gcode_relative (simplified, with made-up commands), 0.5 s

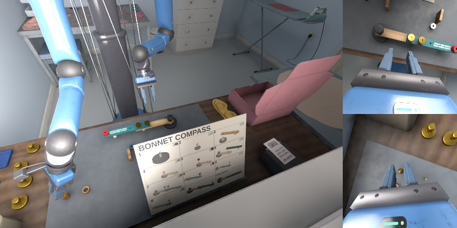R 530 -446 89, 15 -48 -87, -95 -31 0, 25. L 321 23 143, 49 -9 -87, -17 -98 0, 38. Base. Camera 855 -206 689, -54 38 -75, 53 85 4

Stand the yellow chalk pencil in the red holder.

T1 G91 G1 X0.3 Y-0.2 Z-0.4 A0.0 B0.0 C0.0 S3.2
